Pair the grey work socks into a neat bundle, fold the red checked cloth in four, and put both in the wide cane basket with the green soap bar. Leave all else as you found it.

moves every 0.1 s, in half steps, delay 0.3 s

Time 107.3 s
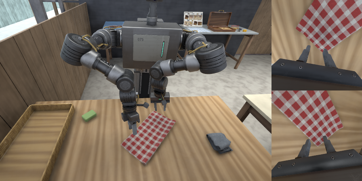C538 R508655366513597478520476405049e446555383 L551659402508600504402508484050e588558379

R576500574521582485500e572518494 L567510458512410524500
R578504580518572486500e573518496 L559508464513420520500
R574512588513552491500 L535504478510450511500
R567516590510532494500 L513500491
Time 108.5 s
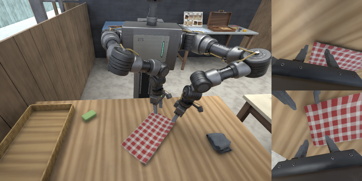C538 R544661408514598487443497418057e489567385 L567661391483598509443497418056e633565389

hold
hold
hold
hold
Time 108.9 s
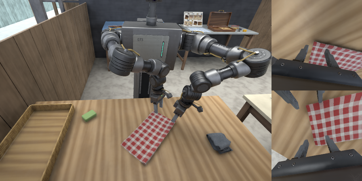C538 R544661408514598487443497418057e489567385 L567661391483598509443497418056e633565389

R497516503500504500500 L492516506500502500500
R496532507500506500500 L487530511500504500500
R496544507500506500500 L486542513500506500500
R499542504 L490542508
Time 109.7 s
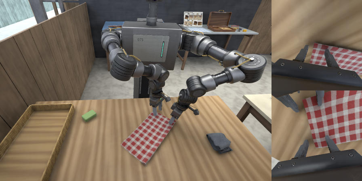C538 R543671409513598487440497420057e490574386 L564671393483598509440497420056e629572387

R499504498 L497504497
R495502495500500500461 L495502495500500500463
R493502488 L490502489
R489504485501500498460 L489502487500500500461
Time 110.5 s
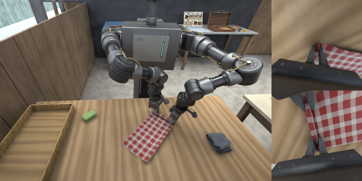C538 R541672407514598486439497421008e487576385 L562672391483598509440496420012e627574386

R492504490500500500495 L493504488
hold
hold
hold
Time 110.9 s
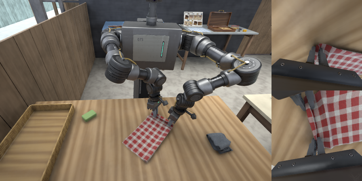C538 R539672404514598486439497421007e484575384 L560672388483598509440497420012e625574385

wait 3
R492482490502500499500 L493480488502500499500
R483456479 L485456478
R472432466503500497500e449436489 L474432464503500497500e468440489
R463426459 L466424458503500497500e464432488
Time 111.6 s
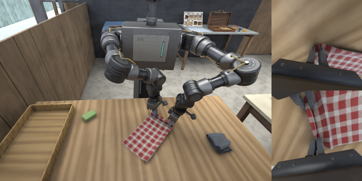C538 R539671403514598486439497421004e483575384 L560671388483598509440497420012e625573385

R459428452502500499500 L459426450
R453436444 L455436441
R448446437 L452448432
R443460432 L447460426
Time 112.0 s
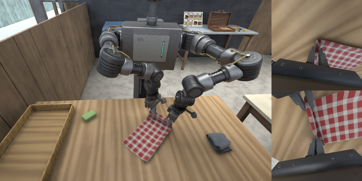C538 R533659397515598488439499421004e472562382 L554659381484598511440499420012e618562383

R440480429 L445480424
R439500426 L444498421
R438520428 L444522421
R440536429 L446536422
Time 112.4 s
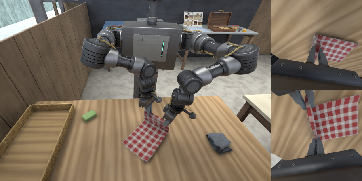C538 R524649384515598488439500421004e456556382 L545649368484598512440500420012e606557381

R443550433 L451550427
R447558441 L456556433498500499500
R453562449 L462560440
R460560456 L470560449
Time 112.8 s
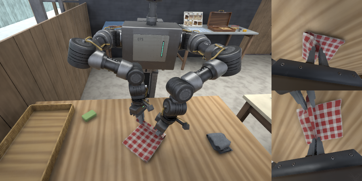C538 R512653370516598488439500420004e445560383 L533653353484598512440500420012e588562379

R469552469e494528500 L479552461
R476542479499500502522 L487542472499500498513
R486524490 L496524482
hold
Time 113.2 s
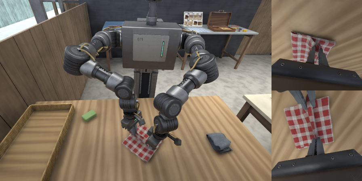C538 R504665358516598488439500420004e441568383 L524665342484598513439500420012e570573381

R500502500 L502504499498500499500
R501502498499500502500 L499502498498500501500
R489500485492500506500 L489500485492498506500
R477492469487502511500 L477492469485498511500
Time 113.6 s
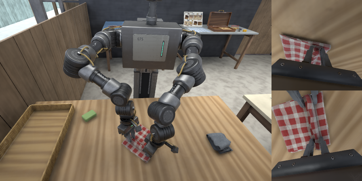C538 R502668357515598488439500420026e441569383 L524668339485598512439501420025e565576382

R470472463484502512500 L470472463484498512500
R474450464487502511500 L474450464487498511500
R481442477 L481442477492498506500
R491446487 L493444488
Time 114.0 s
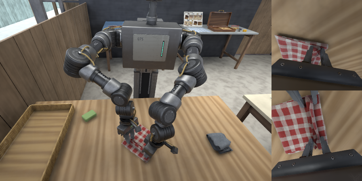C538 R498666352509598481439491421026e442567383 L520666335479598504440491420025e567575382

R498458499 L514448502
R511468507499500502509 L541446509500502500504
R539486525505500503500 L572444517498504499500e598438488
R567500542511500507518 L591446524498508499513e609438493
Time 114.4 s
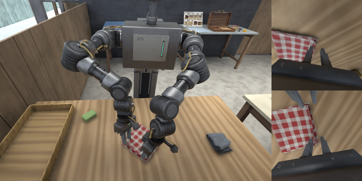C538 R496657349507597478439487422026e441559384 L518656331477597501441486420025e570568381

R586510558514500508500 L606462528497514497500e612446500
R592512561514502508513 L614482532498520493511
R591512563514502508500 L616500532496522491500
R587512562514500508505 L614506530496524491510
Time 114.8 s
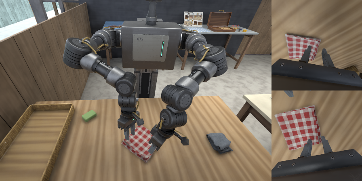C538 R506655356503599484439489421044e452558382 L535645336478597500437486424038e591557379

R579510556513500507500 L614508530496526491500
R566508546511500505500 L616508530496526491511
R540504527 L616508532496526491500
L614508530498526491510e577480528
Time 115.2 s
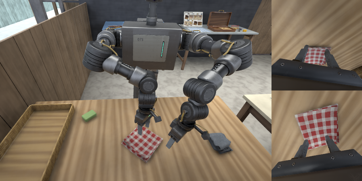C538 R522657367499600492439493421058e471561382 L555646341483599500426487433060e610552382

L614506532498526491500e579490531
L612506529498526491510e580502533
L614508532498526491500e585512539
L616510530498524491511e577514539
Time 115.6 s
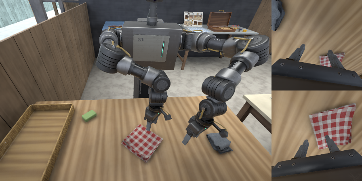C538 R529657372497600496439495421058e477562383 L580647348489599500414491450081e626549388

R500500500 L616508530498524491500e577506545
L614508530498526491508e569506545
L604506529500524492500e561510543
L595506525500520492500e554520539
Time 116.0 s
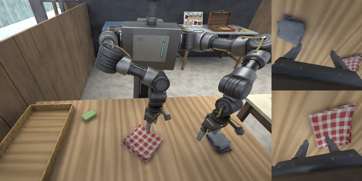C538 R529657372497600496439495421058e476562383 L601649353494600500407495464102e642551396

L560504516500512494500e537518526
L525502507501506498500
hold
hold
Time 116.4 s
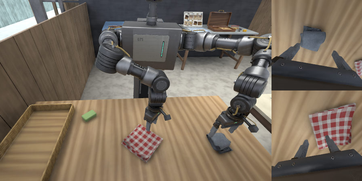C538 R529658372497600496439495421058e476562383 L622650359500600500402500479110e653554404

hold
hold
R495518497 L499522496500508500500
R487538493 L498546493500516500500
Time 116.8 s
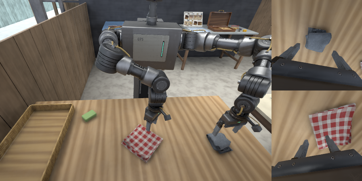C538 R528658372497600496439495421058e476562383 L622650359500600500402500480110e653554404

R487548493500498500500 L498566493500516500500
R493542494 L500570494498510499500
R498536499 L500568500
R499532502 L501560502500502500500
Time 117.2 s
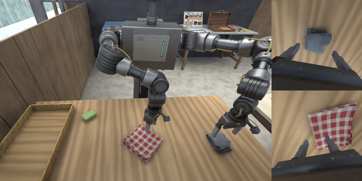C538 R527662371497600496439495421058e476566382 L622656358500600500401500487110e652559402

R499530502 L499548502
R498528499 L498538499
R499518498 L499522498498500499500
R500508500500500500489 L500508500498500499478
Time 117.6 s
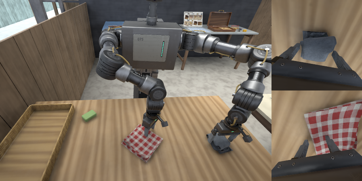C538 R527670371497600496440495420058e476571382 L622669358500600500401500490110e650566400

R497504495
R494504492500500500478 L500500500500500500460
R489504487 L499500498500500500471
R490504489500500500490 L499500498500500500490
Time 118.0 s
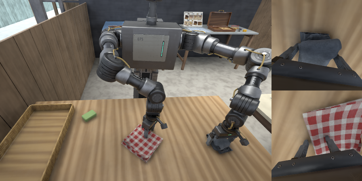C538 R526672370497600496440495420057e477573382 L621673358500600500401500490102e650568399

R488506489500500500490 L500500500500500500490
R490506489502500501490 L500500500500500500490
R489506487502500501490 L500500500500500500490
R489506487500500500490 L500500500500500500490
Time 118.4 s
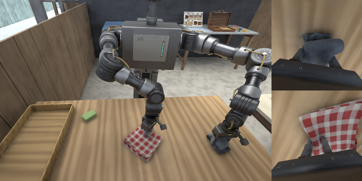C538 R525672368497600495440494420026e475572382 L621673358500600500401500490070e650568399

R489506487500500500492e498494499 L500498500500500500490
R490506489500500500493e498496499 L499500498500500500490
R492508492502500501494 L499500498500500500490
R495508495500500500494 L499502498502500501490
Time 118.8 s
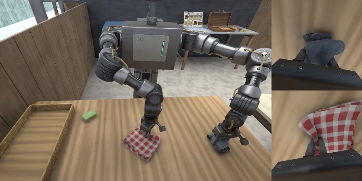C538 R523672366497600495440494420013e474572382 L622673358500600500401500490058e650568399

L501500498502500501490
L501500498500500500490
L500502500500500500490
L498502499500500500490
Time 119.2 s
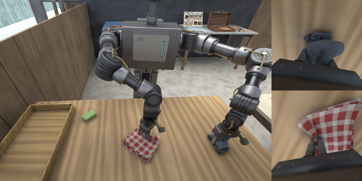C538 R523672365497600496440495420012e474571382 L621672358500600500401500490037e650568399

L498502499500500500490
L501500498500500500490
L501500498500500500490
L501502498500500500490
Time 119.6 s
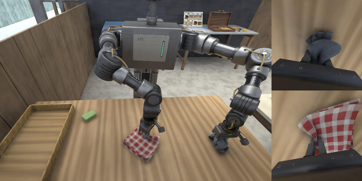C538 R522672365497600495440494420012e474571382 L621672358500600500401500490030e650568399

L498502499500500500490
L500502500500500500490
L501502498500500500490
L501502498500500500490
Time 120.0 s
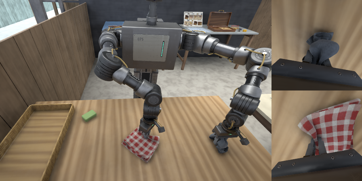C538 R522672365497600495440494420012e474571382 L622672358500600499401500490021e650568400

L499502498502500499490
hold
hold
L500502500
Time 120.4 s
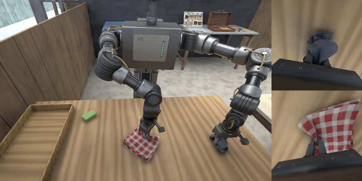C538 R522672365497600495440494420012e474571382 L622672358500600499401500490021e650568399

R497502497 L500498500
R490478491 L500472500
R484446481 L497442497e508458508
R480412474 L486408496e506438510
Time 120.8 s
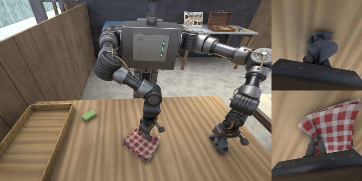C538 R522672365497600495440494420011e474571382 L622672358500600500401500490021e650568399

R476396475500502500500 L473396501500500500500e497434505
R464390472500508500500 L444402500
R448398468500516500500 L418420499
R428416467498528499500 L398440496
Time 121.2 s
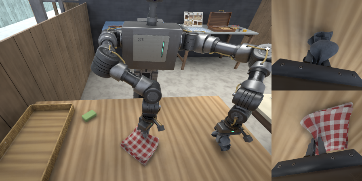C538 R519660361497600495440494420011e470561382 L620660357500600500401500490020e651558401

R411434469497538497500 L394448495
R397452473493548496500e414456515 L404458496
R388466477493554496500e410460520 L422466498
R386476478493556496500 L454480501
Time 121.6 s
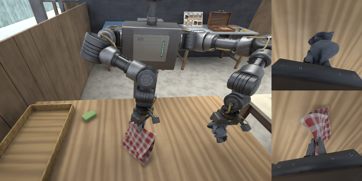C538 R506640354497600494427494432010e457549383 L601643357500600500401500490020e642550396

R386478478493556496500
R386478477493556496500
R386478477493558494500
R386478477493558494500
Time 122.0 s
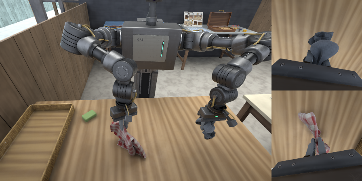C538 R484634349497600490407494463010e438544387 L591639357500600500401500490020e635547392

R386478478493558494500
R386478478491556494500e426496539
R386478478492556492500e430496540
R386478478492556492500
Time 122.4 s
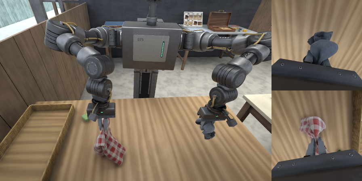C538 R464630345497599488400497498010e421544394 L591639356500600500401500490020e635548393

R384476478492558490500
R384478478492558490500
R384478478492556490500
R386478477494556490500
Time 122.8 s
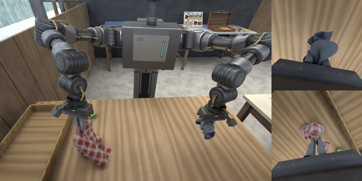C538 R438625340498598483409505541010e408544402 L591639356500600500401500490020e635547392

R388476477492556490500
R386476477492558490500
R384478478492556490500
R386478478493556488500
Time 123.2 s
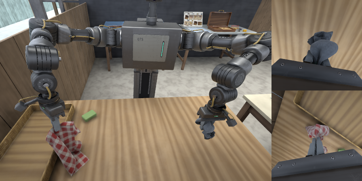C538 R416621335498598479432514572003e400546407 L591639356500600500401500490020e635547392

R388478479493554488500
R390478478493554488500
R402480479493548488500
R437486488494532492500
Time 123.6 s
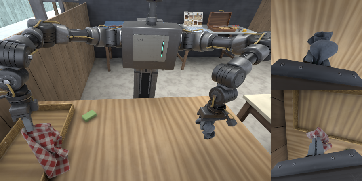C538 R396617332498597476461521590003e398547408 L591639356500600500401500490020e635547392

R475494493
hold
hold
hold
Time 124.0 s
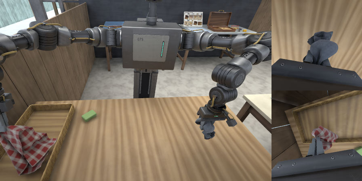C538 R380614328498596473489527596003e401548405 L591639356500600500401500490020e635547392

hold
hold
R500500500
hold
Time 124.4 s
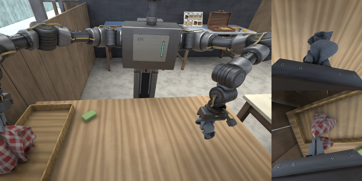C538 R379614328498596473489527596003e401548405 L591639356500600500401500490020e635547392

hold
hold
hold
hold
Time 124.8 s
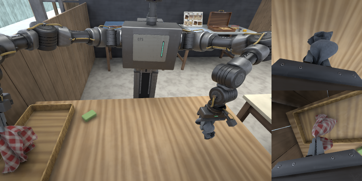C538 R379614328498596473489527596003e402548405 L591639356500600500401500490020e635547392

hold
hold
hold
hold
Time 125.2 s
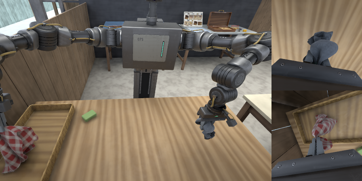C538 R379614328498596473489527596003e402549405 L591639356500600500401500490020e635547392

hold
hold
hold
hold
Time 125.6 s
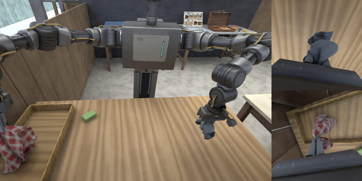C538 R379614328498596473489527596003e402549405 L591639356500600500401500490020e635547392

hold
hold
hold
hold
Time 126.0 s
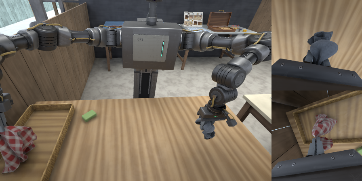C538 R379614328498596473489527596003e402549405 L591639356500600500401500490020e635547392

hold
R505470505
R512436511e503454513
R522404518501496502500e510430519
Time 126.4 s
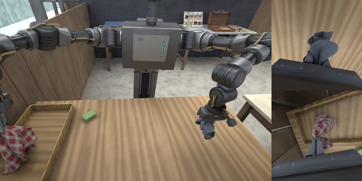C538 R379614328498596473489527596003e402549405 L591639356500600500401500490020e635547392

R536398528503488503500e510424523
R560412532504470507500e502428532
R580438535508454510500e501432537
R594470535511442513500e504442534
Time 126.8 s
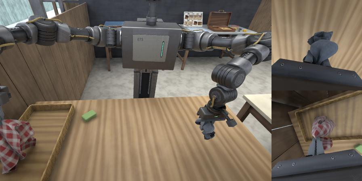C538 R383599331497596473485526595003e403537408 L591639356500600500401500490020e635547392

R602488535511436513500e509454521
R607498534511432513500
R609498535511430513500
R607498534512430511500
